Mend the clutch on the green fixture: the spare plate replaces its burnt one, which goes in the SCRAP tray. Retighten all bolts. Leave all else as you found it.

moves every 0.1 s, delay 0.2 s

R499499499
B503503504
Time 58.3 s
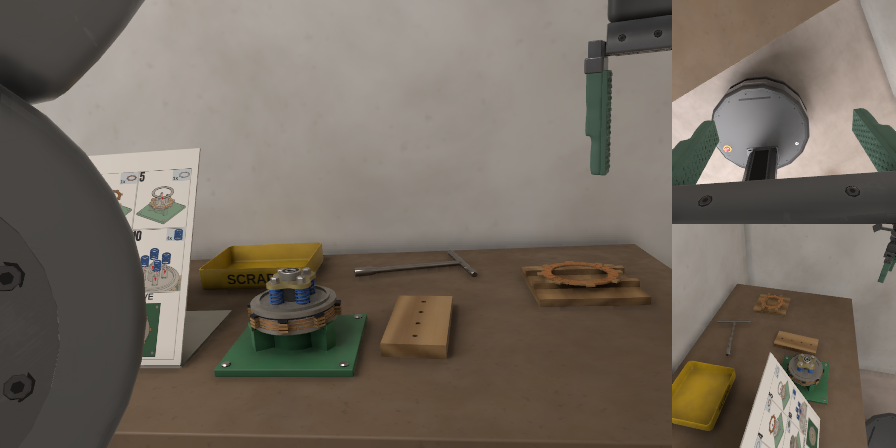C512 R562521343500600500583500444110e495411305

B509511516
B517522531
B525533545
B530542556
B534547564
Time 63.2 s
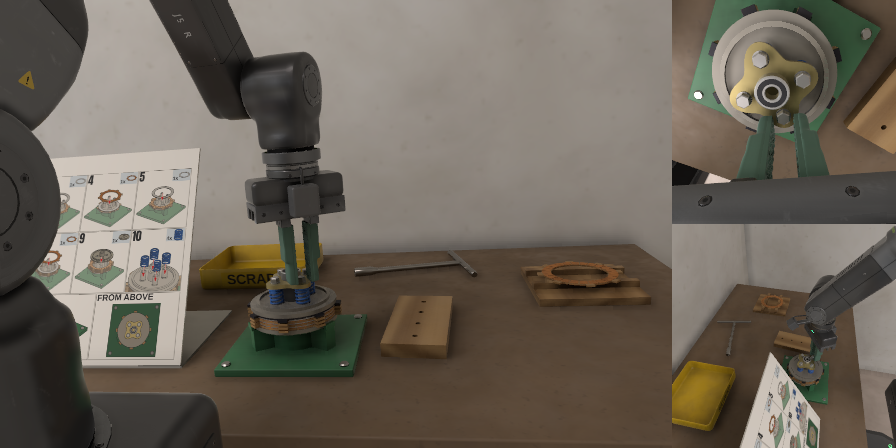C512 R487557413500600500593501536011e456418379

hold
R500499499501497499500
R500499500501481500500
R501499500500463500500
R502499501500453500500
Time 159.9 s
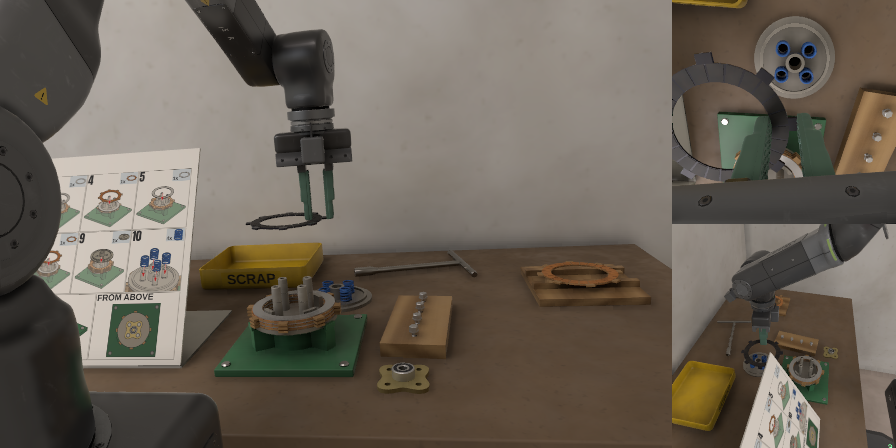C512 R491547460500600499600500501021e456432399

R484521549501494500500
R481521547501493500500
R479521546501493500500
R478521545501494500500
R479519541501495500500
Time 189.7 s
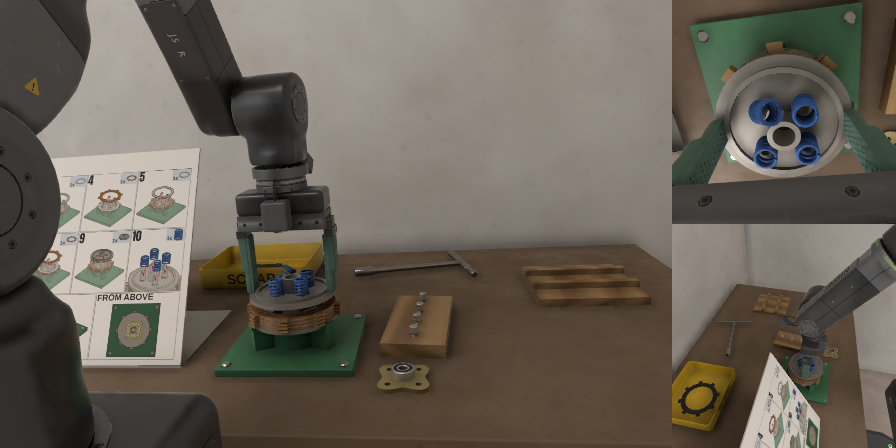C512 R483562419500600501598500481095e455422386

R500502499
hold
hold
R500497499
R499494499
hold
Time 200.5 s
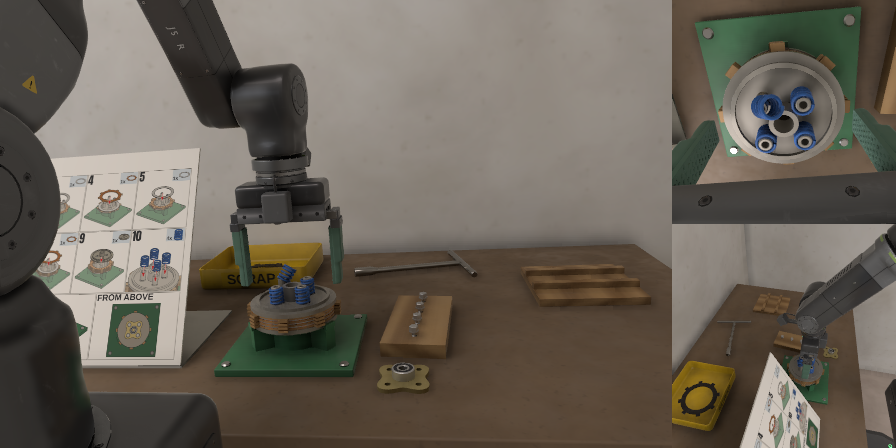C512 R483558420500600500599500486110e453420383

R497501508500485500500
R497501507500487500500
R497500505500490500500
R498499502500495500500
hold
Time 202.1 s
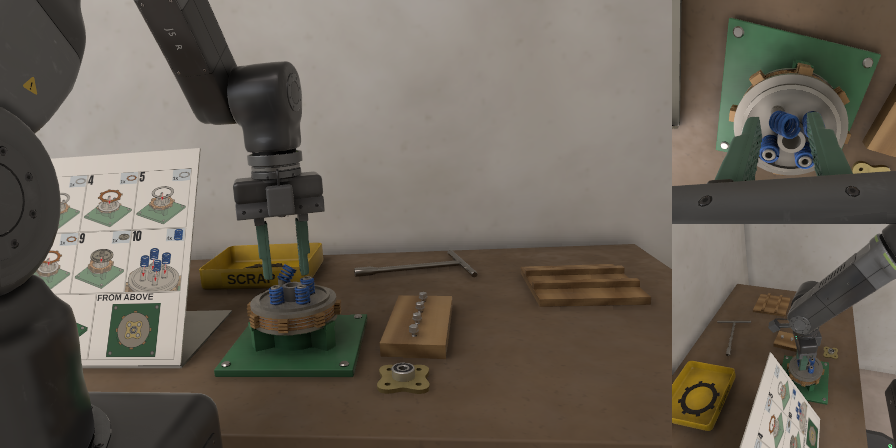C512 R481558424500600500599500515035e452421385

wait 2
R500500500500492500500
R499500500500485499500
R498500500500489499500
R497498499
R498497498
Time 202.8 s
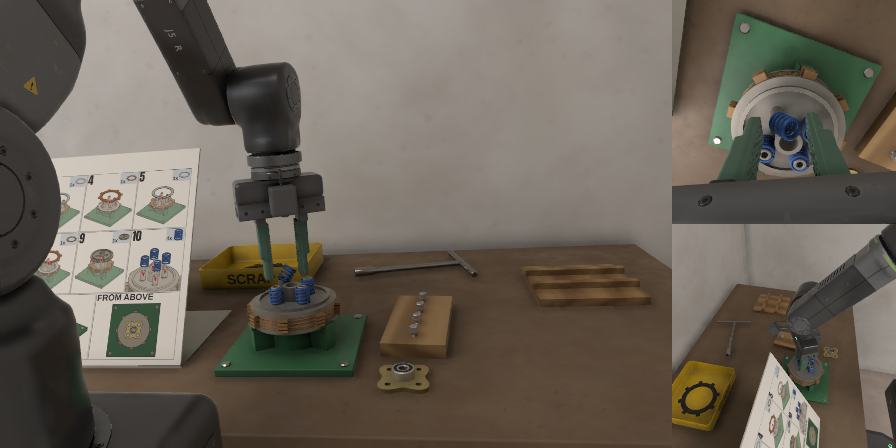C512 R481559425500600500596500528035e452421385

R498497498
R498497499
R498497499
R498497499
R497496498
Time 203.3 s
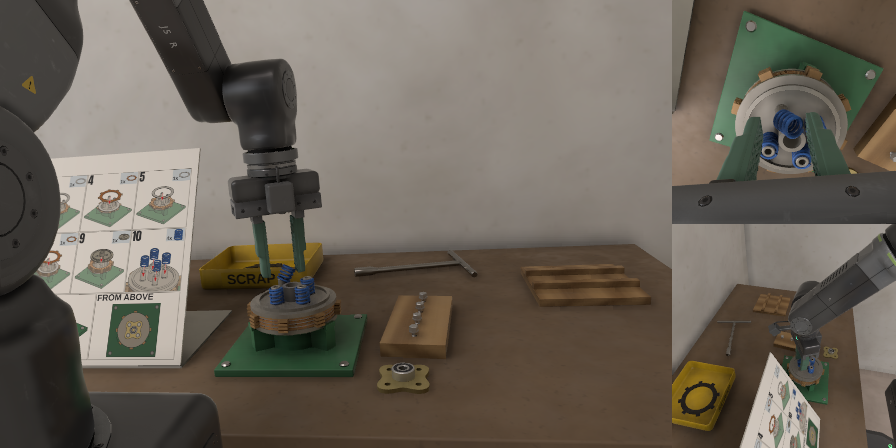C512 R480557424501600500596500529035e451420384

R496496498
R496496498
R496497498
R497498499
R498498499
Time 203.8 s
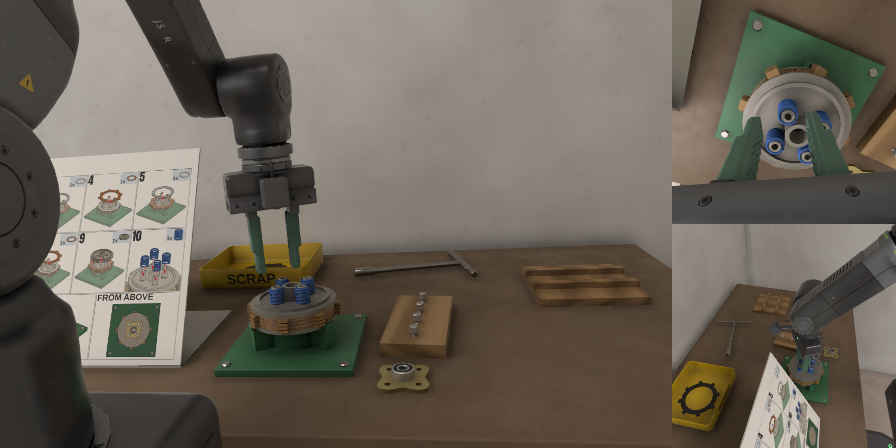C512 R478556424501600500596500529035e450419382

hold
hold
hold
R506501493500502500505
R514501486500505500500
R525501475500509500500
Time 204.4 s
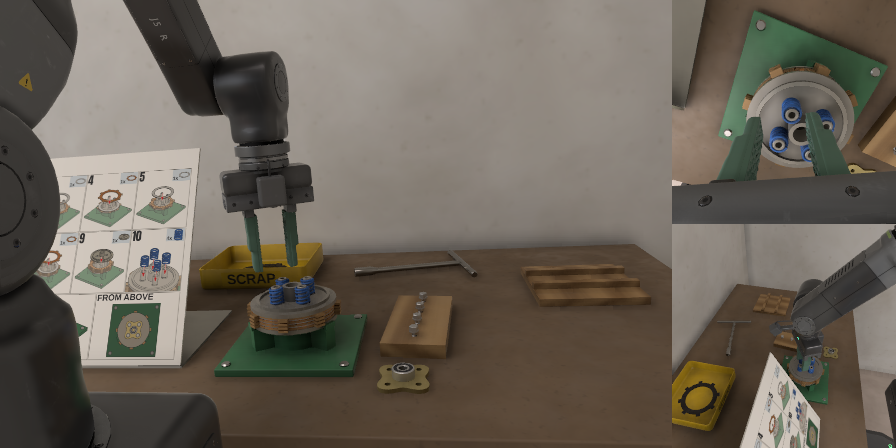C512 R479555423501600500596500528035e450419382

R534503466500513500500
R539506461500514500500
R539511461500514500500
R537520464500514500500
R534529467500513499500
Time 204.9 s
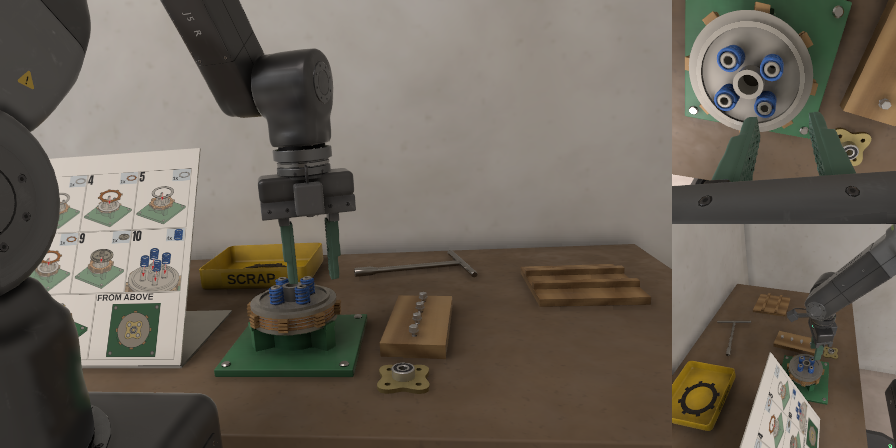C512 R495558408500600500600500508040e463419377

R530532470500511499500
R525530474499510499500
R518522481499507499500
R511513489500504500500
R505505494
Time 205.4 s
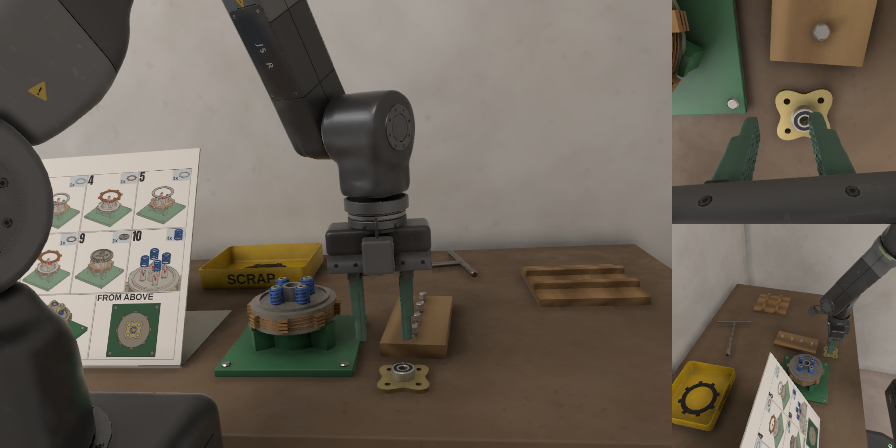C512 R513573393500600500599500486040e481429381

hold
R499500499500500499500
hold
hold
R498504500
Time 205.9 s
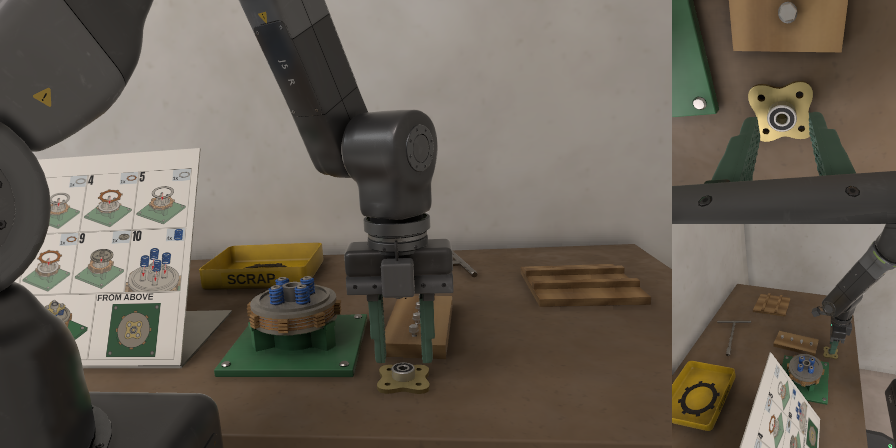C512 R515575391500600500599500484040e483430381

R497509500
R498510500
R499508500
hold
hold
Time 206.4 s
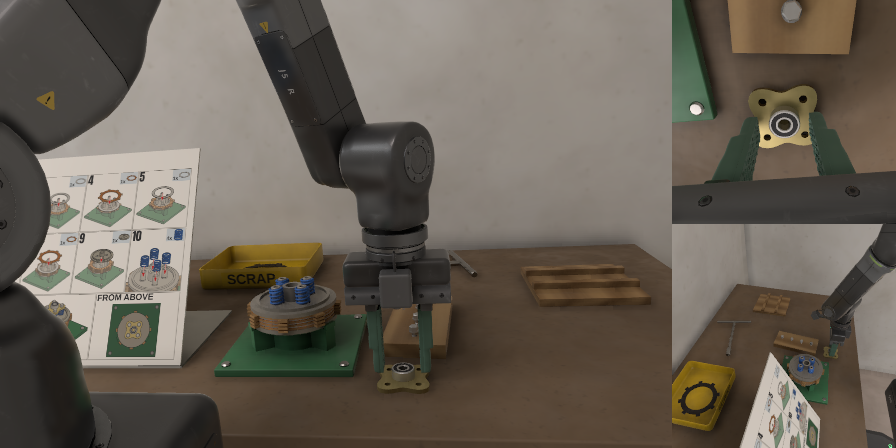C512 R515579391500600500599500484040e486433384

R499499499500500500480
hold
hold
hold
hold
hold
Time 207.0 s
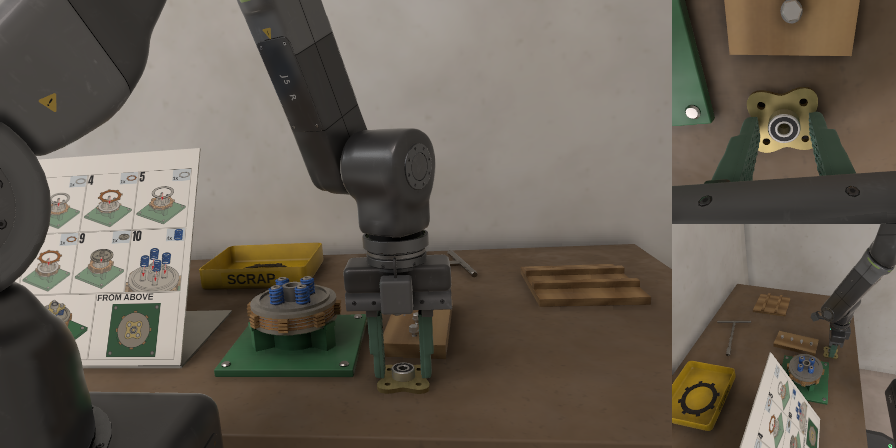C512 R515580391500600500599500484025e486433384

R499499500
R499496500500500500493
R499492500500500500504
hold
R499497499
hold
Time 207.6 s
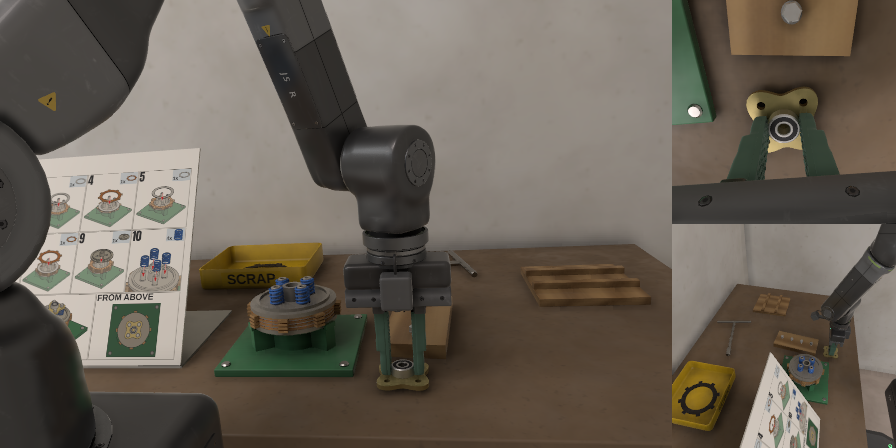C512 R515578391500600500599500484025e485432383

hold
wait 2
R495493503
R491485508
R484473514
R477463520
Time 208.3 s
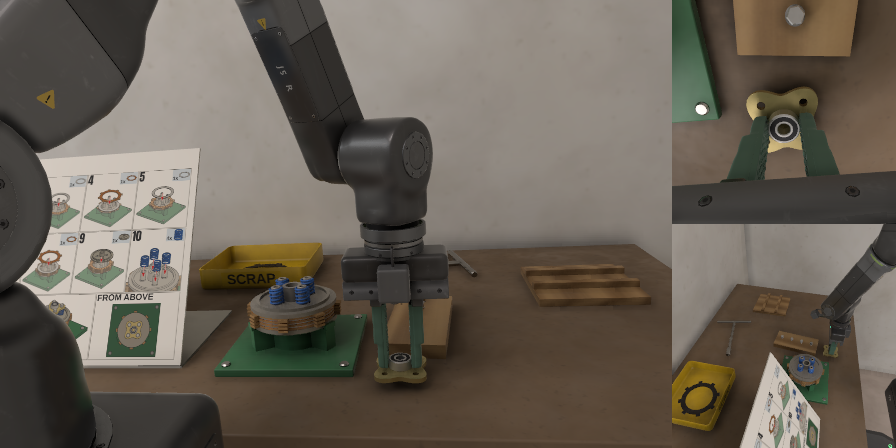C512 R512573393500600500599500484025e482430382

R473460524
R472463526
R468473530
R464484534
R464494534
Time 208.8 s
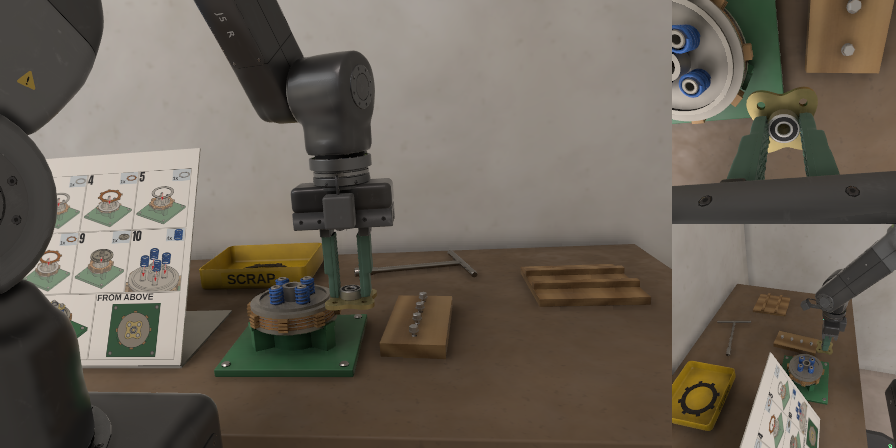C512 R498556406500600500599500484025e462418376

R468499530
R477502522
R487503513
R494502505
hold
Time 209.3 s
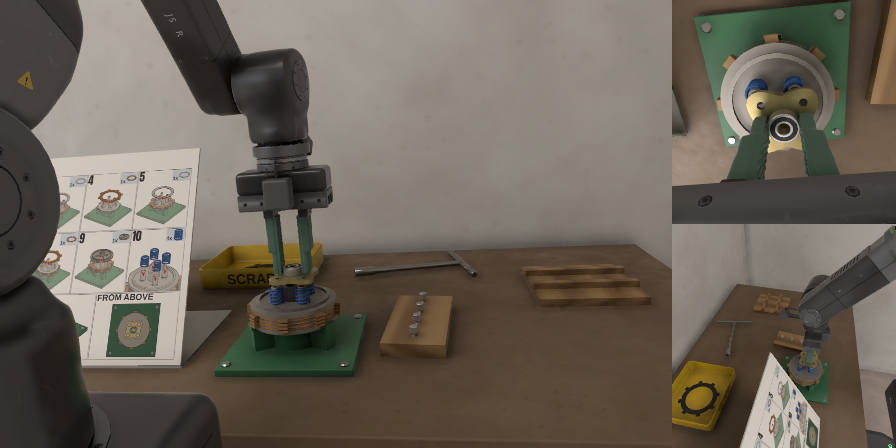C512 R483556419500600500599500484025e453419381

hold
hold
R501502499
R501504499
hold
R500500499
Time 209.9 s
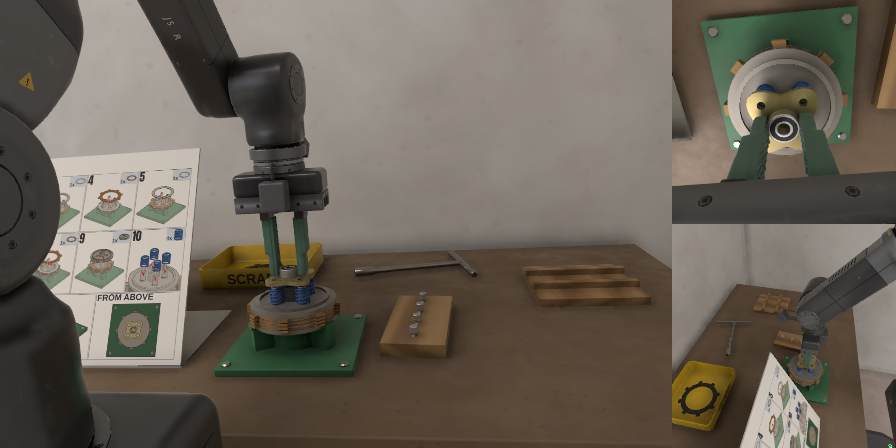C512 R483557419500600500599500484025e453419382

hold
hold
R499501499500500500511
hold
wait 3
R500499499
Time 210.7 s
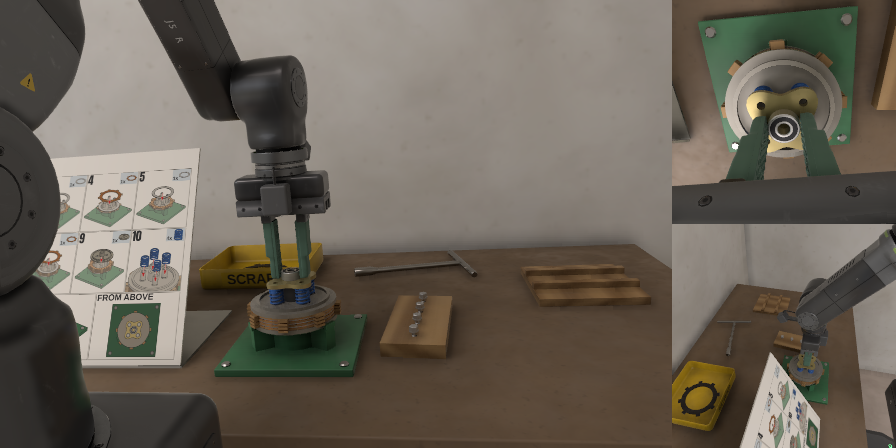C512 R483557419500600500599500484036e453420382

R500494499
R500486499
R506478497500497500483
R516471494500492500500
R529474491500486500500
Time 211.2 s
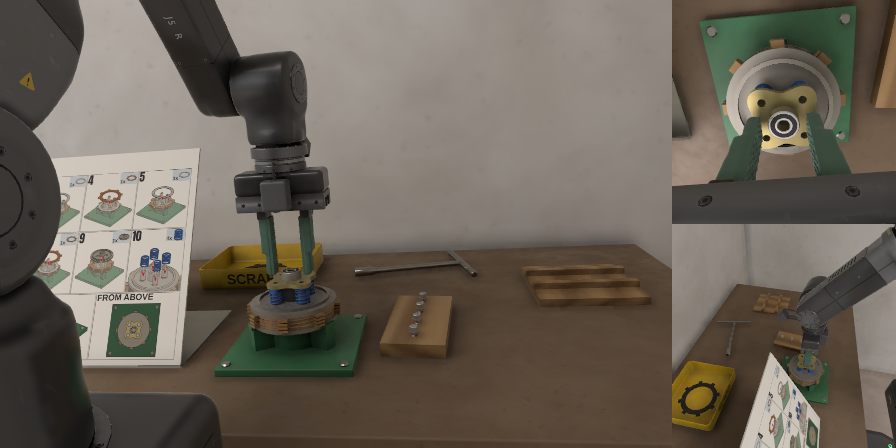C512 R483554419500600500599500485036e453417378

R540486487500480500500
R546500486500478499500
R547511485500478499500
R542523486500480499500
R534537489500483499500
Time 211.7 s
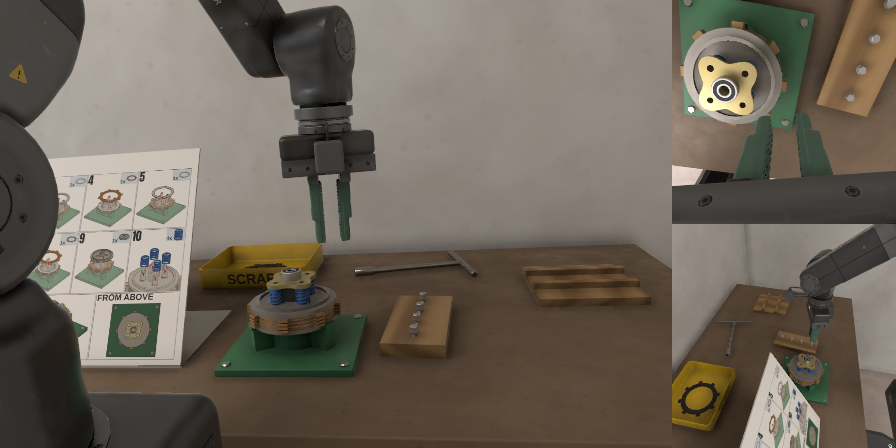C512 R503546414500600500599500517019e462417373

R526544491500486499500
R521544493500489499500
R516536494500492500500
R509524496500495500500
R504512498
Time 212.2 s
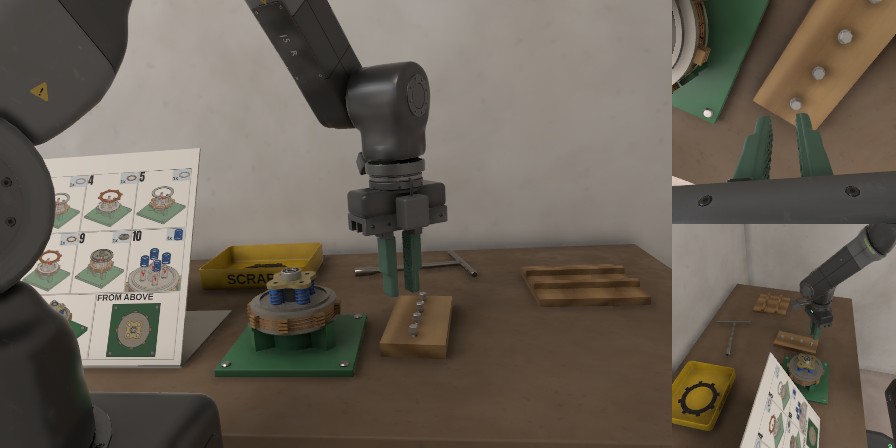C512 R520568409499600500590501544019e480430385

hold
R499500499500500499500
R499499499
hold
R499502499
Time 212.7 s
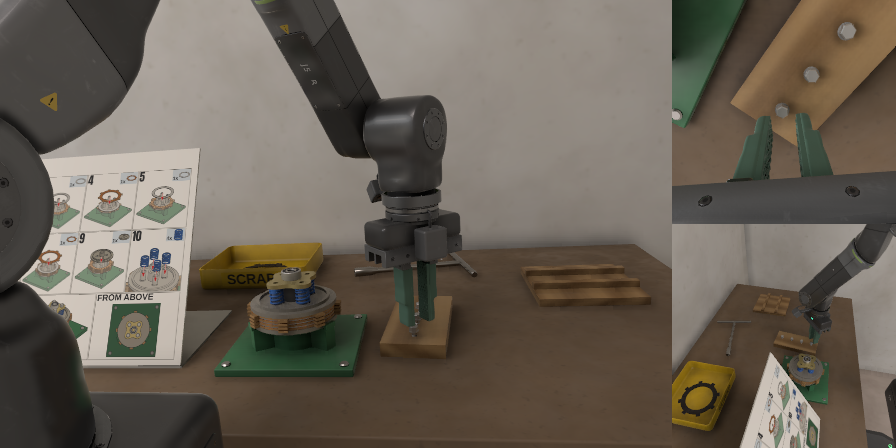C512 R522572409500600500589500546019e482432387

R498508499500499500500
R498509500500499500481
R499505500
hold
hold
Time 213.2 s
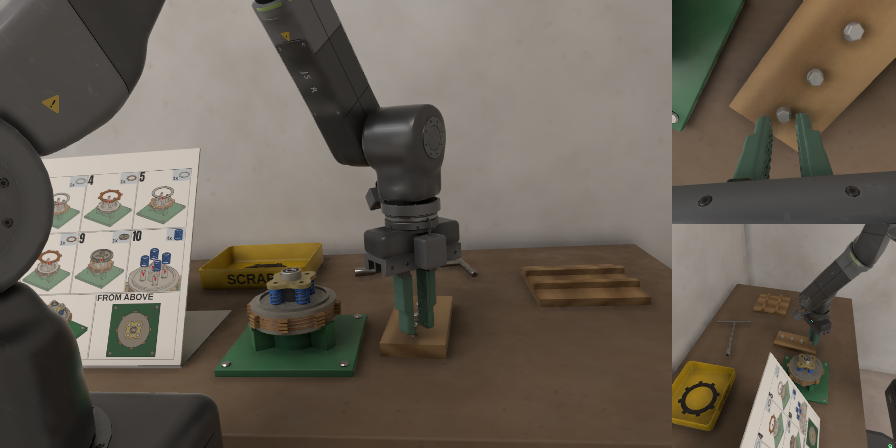C512 R522575409500600500588500547019e483434388

hold
hold
R499496499
R499491499
R499488499
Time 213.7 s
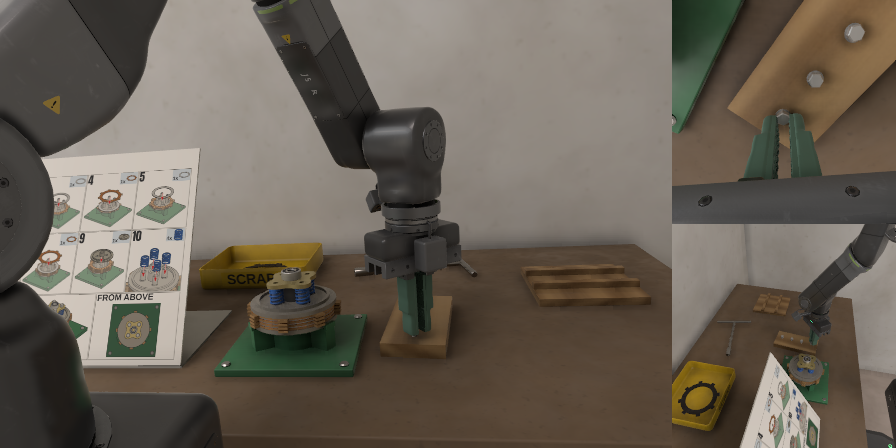C512 R522575409500600500588500547008e483434388

R499488500
R499491500
R499495499
hold
hold
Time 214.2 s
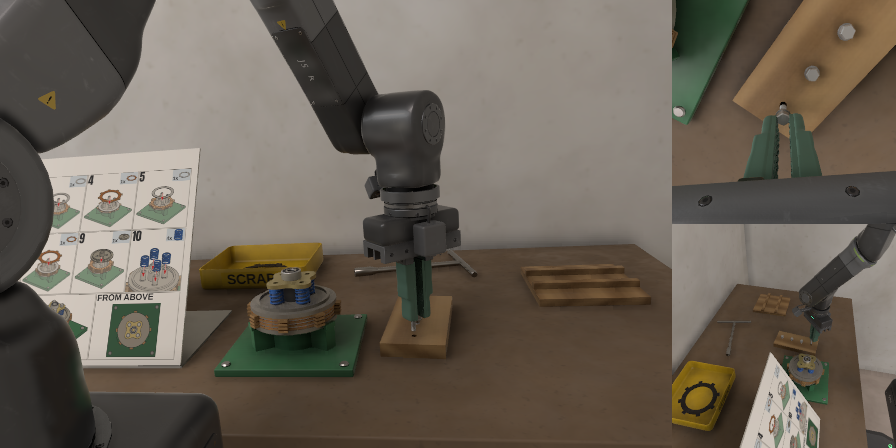C512 R522570409500600500588500547008e481431386

hold
R494493501500496500500
R487486502500490500500
R477475504500483500500
R470467505500477500500
R466462505500473500500
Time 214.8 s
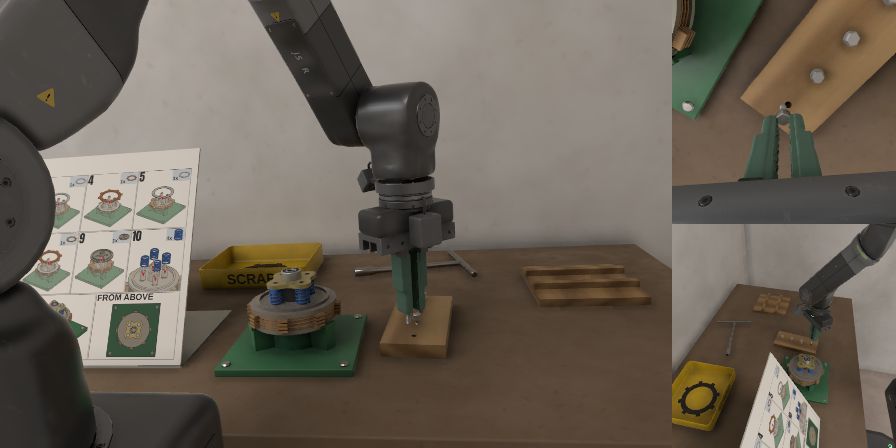C512 R518566410500600500583500556008e475427383

R464463505500471500500
R462467507500470500500
R462474507500469501500
R465491506500471501500
R470507505500476501500
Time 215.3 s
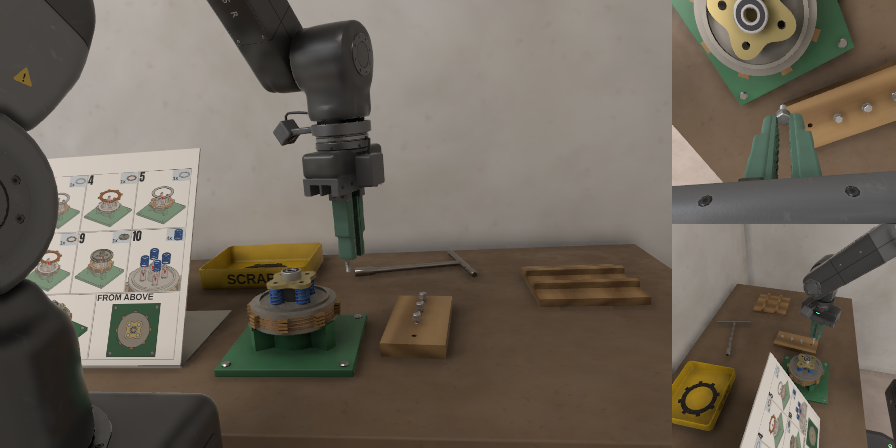C512 R499547413501600500543500590008e457415371

R482515504500486500500
R493515502500495500500
R498510499
hold
R499500499501500500500
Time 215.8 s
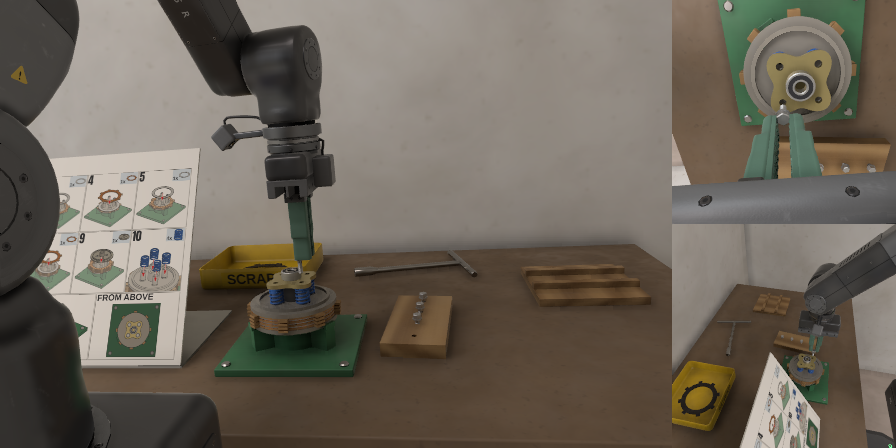C512 R488551415500600499515500599008e454416375

hold
R500499500
hold
R500501500
R500503499
R500504499
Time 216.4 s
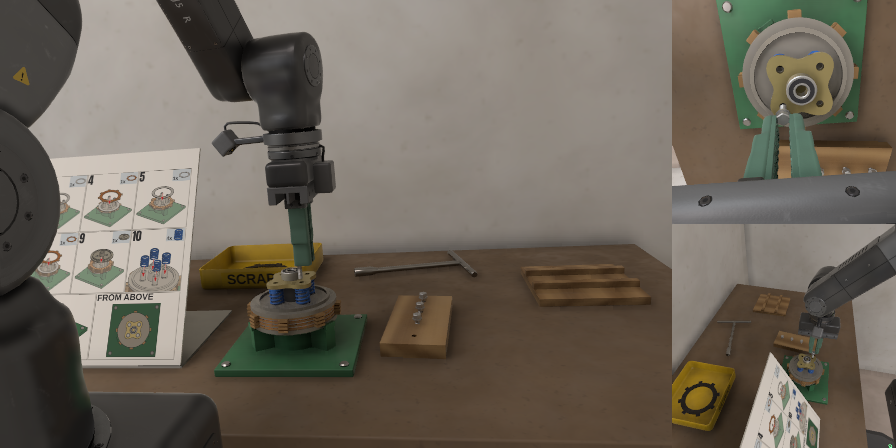C512 R488552415500600500515500599008e455416375

R500503499
hold
hold
hold
R499502500
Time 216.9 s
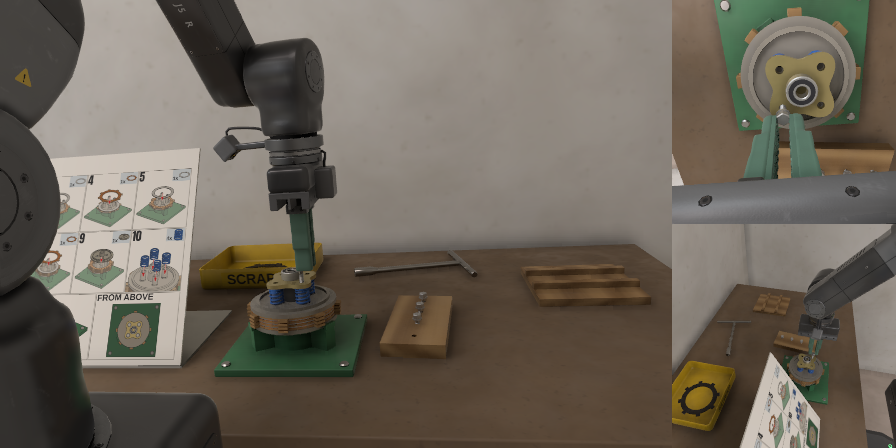C512 R489553414500600500515500599008e455417376

R499504500
R500506499
R500506499
hold
R500501500
hold
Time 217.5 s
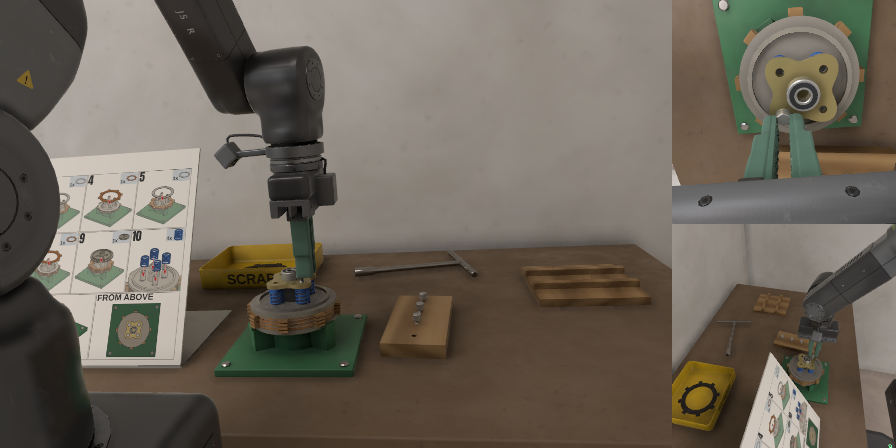C512 R488556414500600500515500599008e456418379

hold
R499499499500518500500
R499499498500538500500
R498499497500550500500
R498499497500556500500
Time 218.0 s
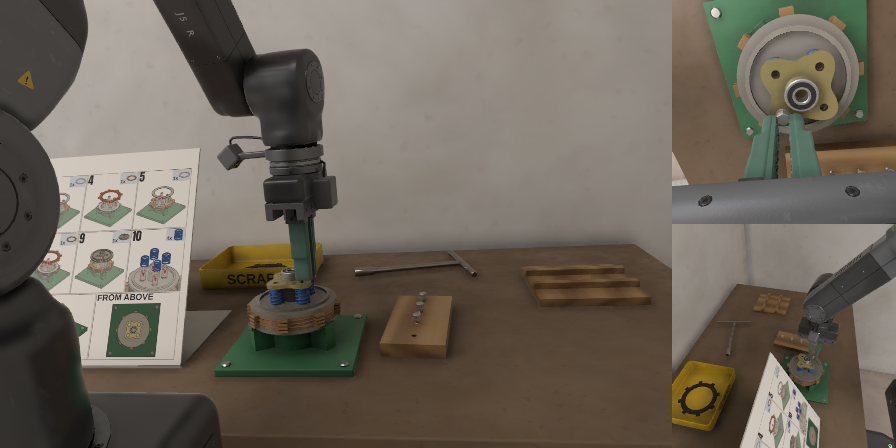C512 R488556414500600500541500591008e456418379

R497499498500558500500
R497499498500554500510
R498499499500534500506
R499499500500512500500
R500499500500502500500
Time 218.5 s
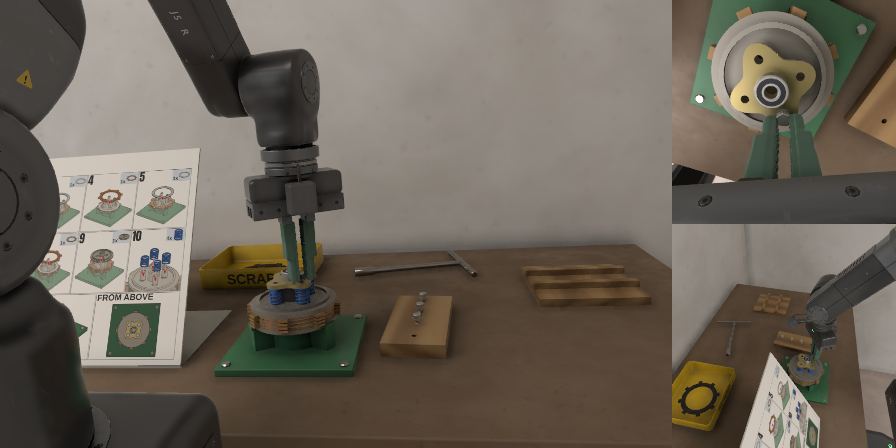C512 R487556413500600500598500522018e455418378

R500500499500496500500
R501502499500477500500
R501503500500460500500
R501502501500469500500
hold
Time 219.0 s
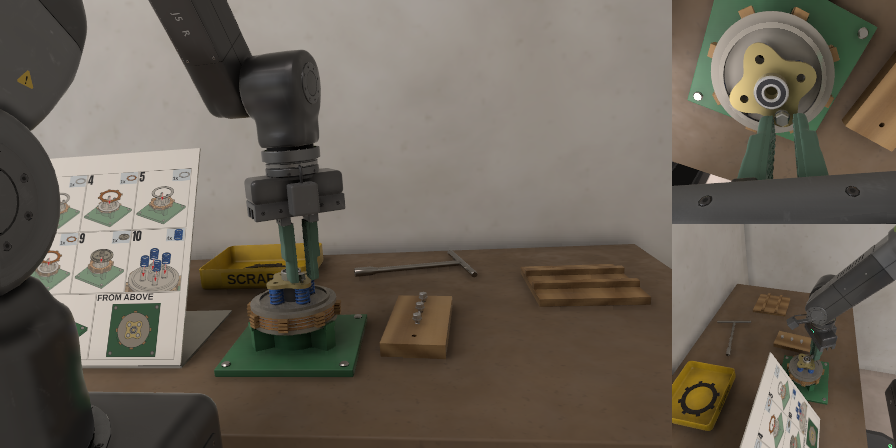C512 R488557413500600500584500555014e456418379

hold
hold
R503500498
R506500498
R502500504
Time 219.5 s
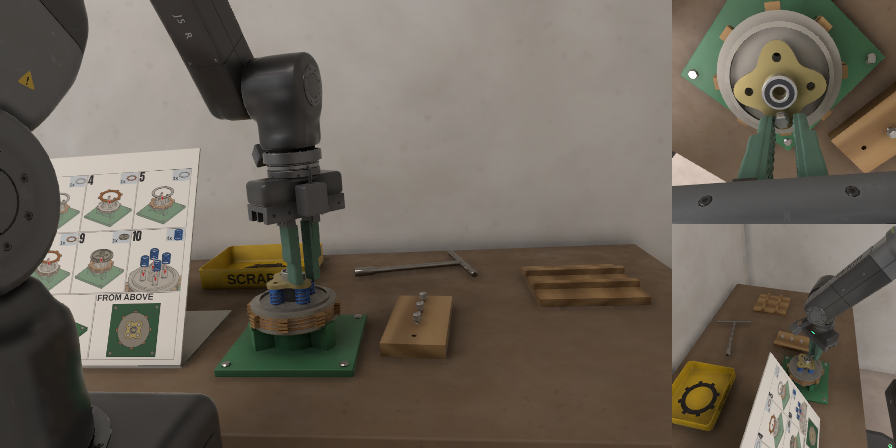C512 R488557413500600500581500558015e456419379

R497500510
R493500507
R492499499
R498499490
R504499486
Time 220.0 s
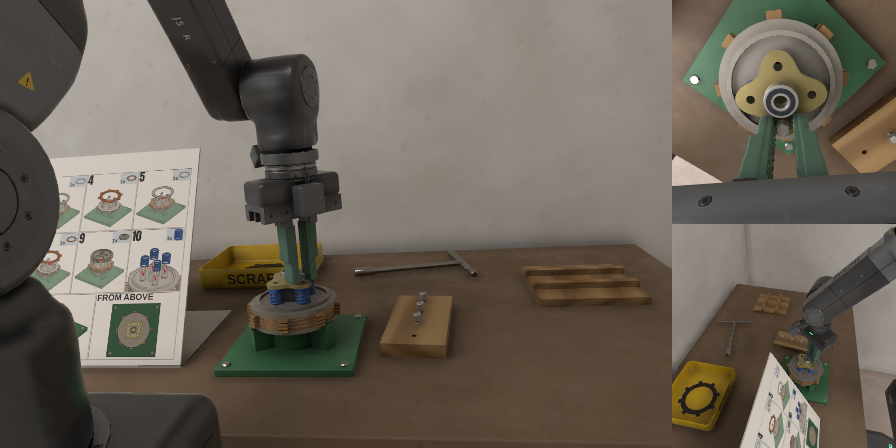C512 R486557415500600500581500558015e455419380

R507499491
R507499500
R501500510
R494500512
R491500509
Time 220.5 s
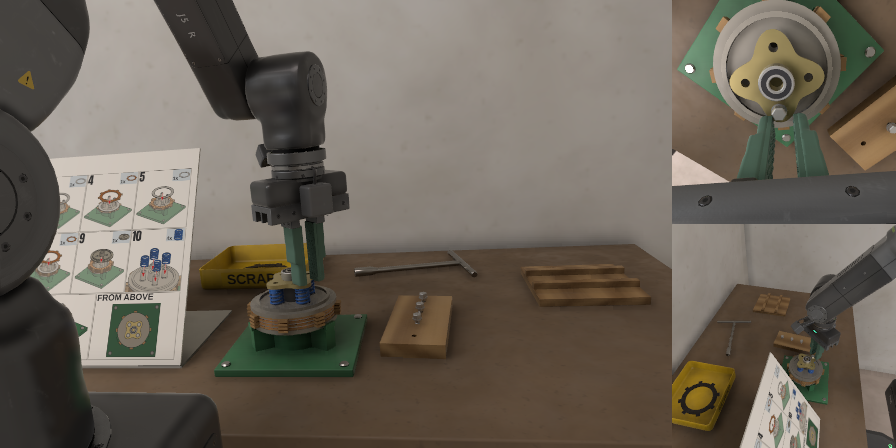C512 R489557413500600499581501558015e457419379

R492500499
R498500490
R504500486
R507500491
R507499500
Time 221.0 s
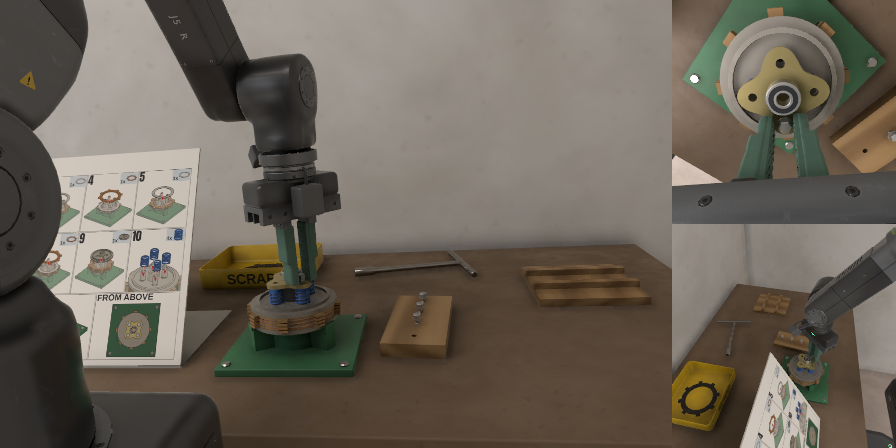C512 R487557413501600501581499558015e456418379

R501499509
R495500512
R491500508
R492499499
R498499490
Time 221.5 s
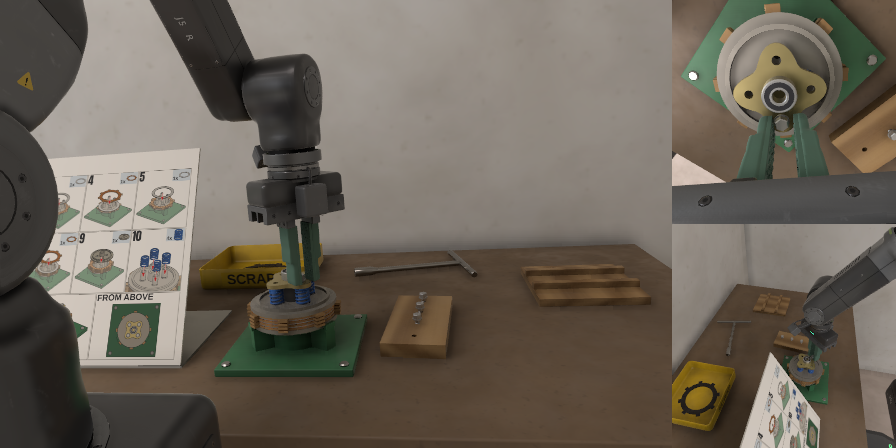C512 R487558415500600499581500558014e455419380

R504499486
R507500491
R507500500
R501499509
R494499512
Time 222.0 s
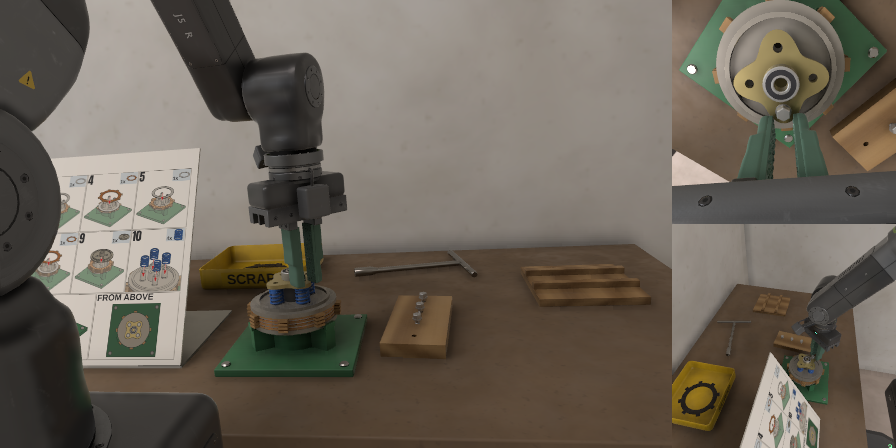C512 R489558412500600500581500558015e457419379

R491499508
R492499499
R498500490
R504500486
R507499491
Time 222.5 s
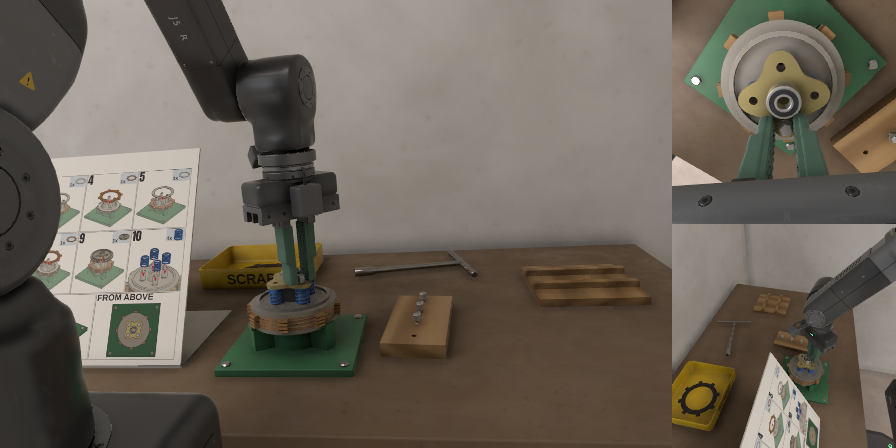C512 R487558414501600501581499558015e455418379

R507499500
R501500509
R495500512
R492500508
R492500499
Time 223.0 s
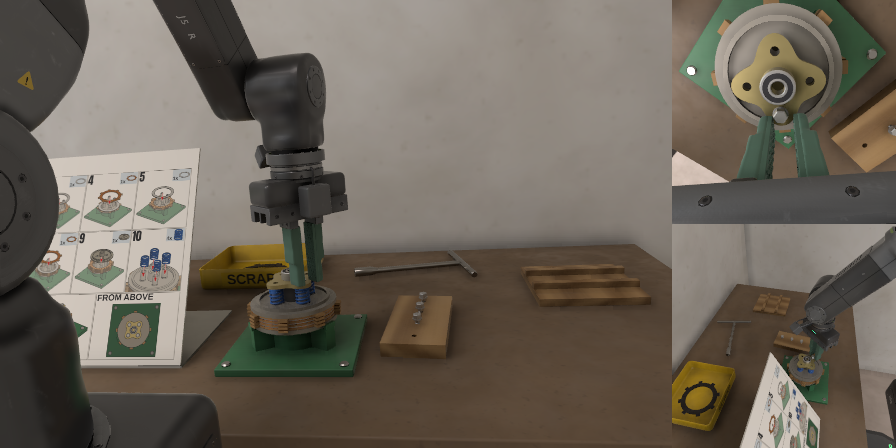C512 R487558414500600499581501558015e456419380

R497500490
R504499487
R507499491
R507500500
R501500509
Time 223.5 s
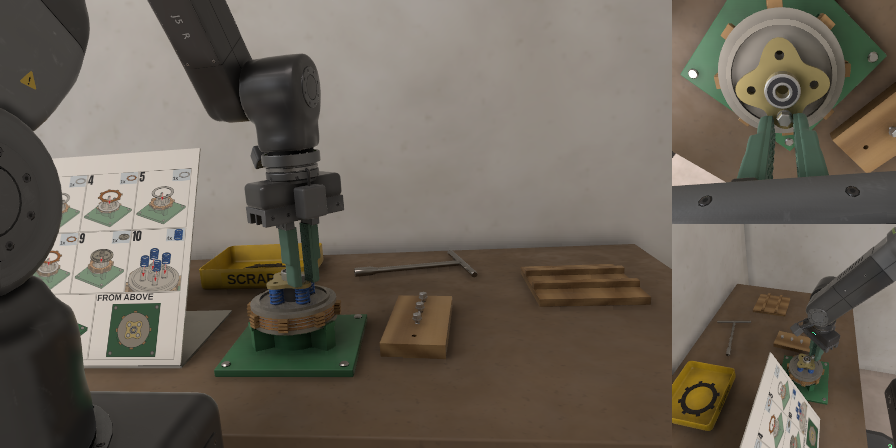C512 R488558412500600500581500558014e456418379

R495500512
R496500506
R500499497
R501499494
hold
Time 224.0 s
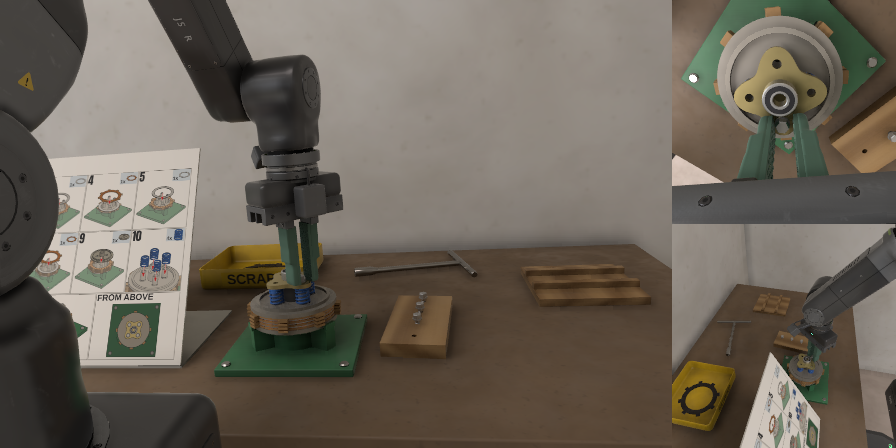C512 R487558414500600500581500558014e456419380

hold
hold
R503500499
R506500499
R502500504
R497500510
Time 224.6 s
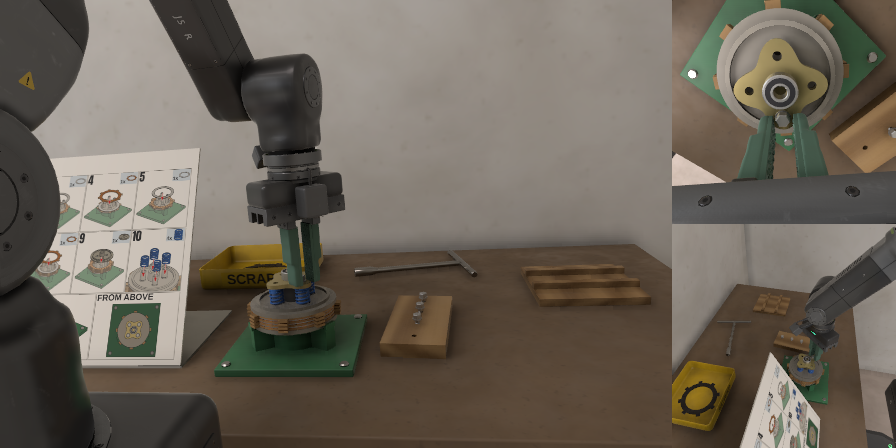C512 R488558413500600500581500558015e457419380

R493500507
R492499499
R497499491
R503499487
R507499491
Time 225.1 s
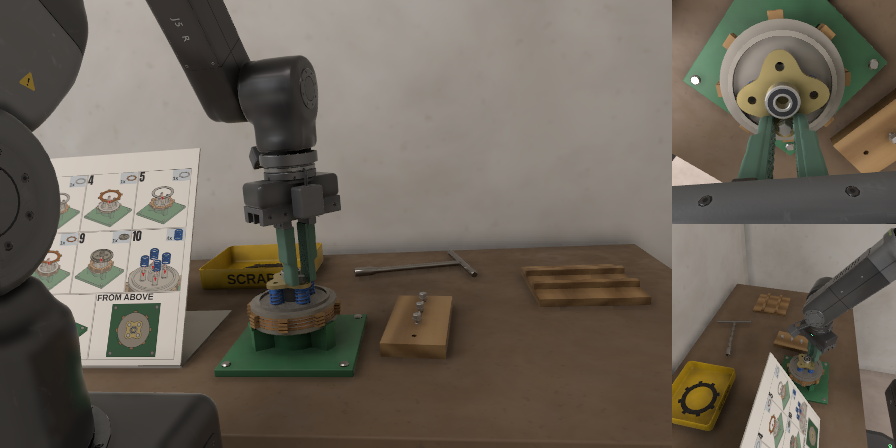C512 R486558414500600500581499558015e455419380

R507500499
R501500509
R494500512
R491500509
R492499499
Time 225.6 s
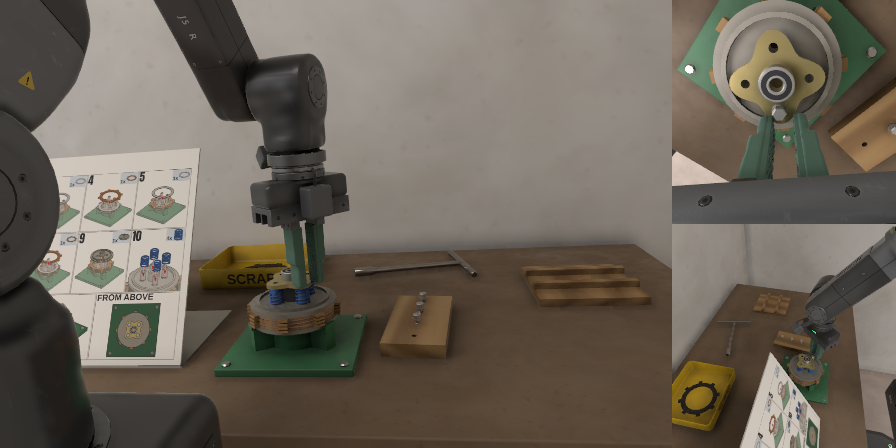C512 R488558413500600499581501558015e456419380

R498499490
R504500486
R507500491
R507499500
R501499509
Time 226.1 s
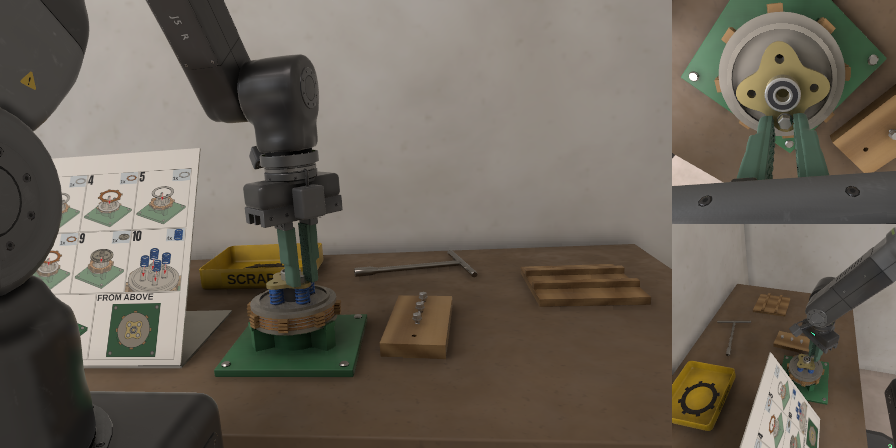C512 R488558412501600501581499558014e456418379

R494500512
R491500508
R492499499
R498499490
R504500486
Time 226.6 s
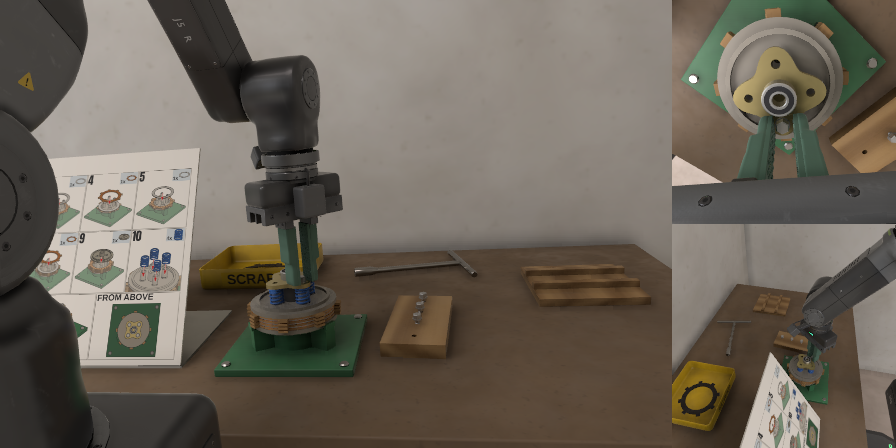C512 R486558415500600500581500558014e455419380

R507500491
R506499500
R501499509
R496500512
R496500507
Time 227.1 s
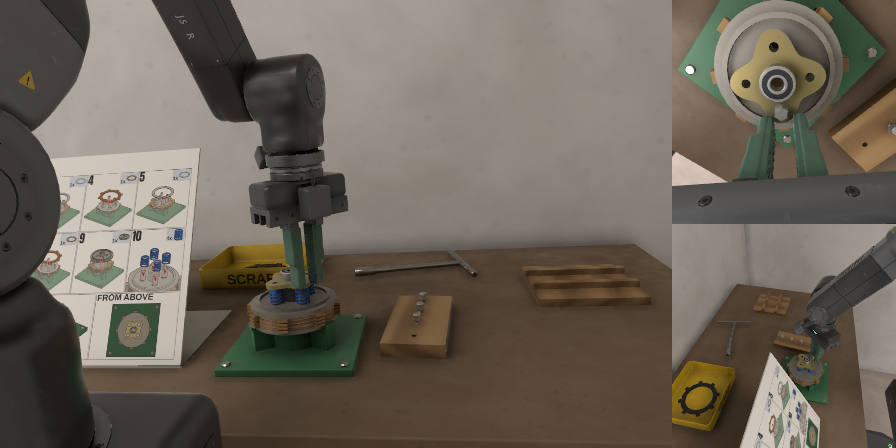C512 R489558412500600499581500558015e457419380

R499499498
R500500495501500500500
hold
hold
hold
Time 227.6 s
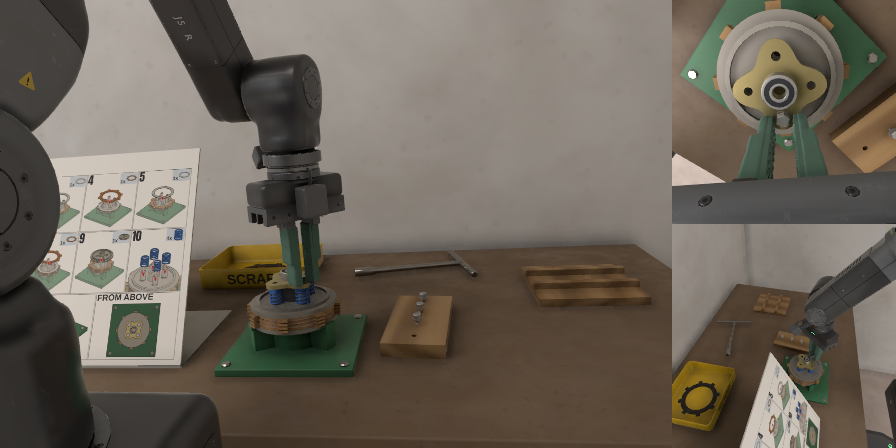C512 R488558413500600500581500558014e456419380

R503499499
R506499500
R502499505
R497499510
R493499507
R492499500
